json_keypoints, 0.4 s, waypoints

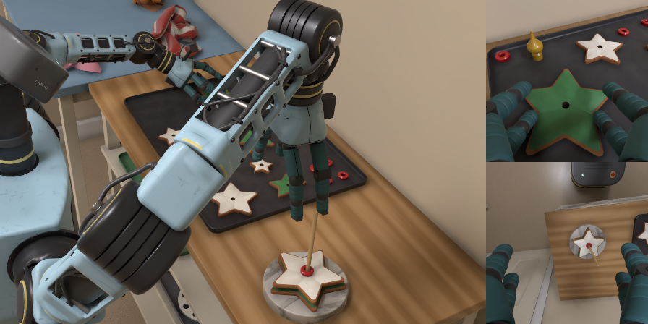R 398 -257 370, 0 0 -100, 0 100 0, 112, tips 19 -66 131, 19 66 131, -19 66 131, -19 -66 131. L 569 524 31, 79 -29 -53, -35 -94 0, 75, tips 19 45 131, 19 -46 131, -19 -42 132, -19 38 131. Base. Camera 73 -852 912, 31 73 -61, 93 -37 4
{"right": {"points": [398.4, -257.3, 489.9, 398.3, -323.1, 369.9, 398.2, -191.4, 369.9], "thumb": [18.6, -65.8, 131.2], "index": [18.6, 65.7, 131.2], "middle": [-18.6, 65.7, 131.2], "ring": [-18.6, -65.7, 131.2]}, "left": {"points": [473.7, 559.2, 95.4, 552.5, 479.5, 31.5, 585.3, 568.3, 31.4], "thumb": [18.6, 45.3, 131.2], "index": [18.6, -45.6, 131.3], "middle": [-18.6, -42.0, 131.5], "ring": [-18.6, 38.4, 131.4]}, "base": [0.0, 0.0, 0.000]}

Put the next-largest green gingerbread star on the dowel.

{"right": {"points": [399.0, -256.6, 489.9, 398.8, -322.2, 369.8, 398.7, -190.5, 370.0]}, "left": {"points": [476.6, 559.3, 152.2, 555.1, 479.1, 88.6, 588.4, 567.8, 88.4], "thumb": [18.6, 45.5, 131.2], "index": [18.6, -45.5, 131.4], "middle": [-18.6, -30.7, 131.2], "ring": [-18.6, 22.2, 129.4]}}
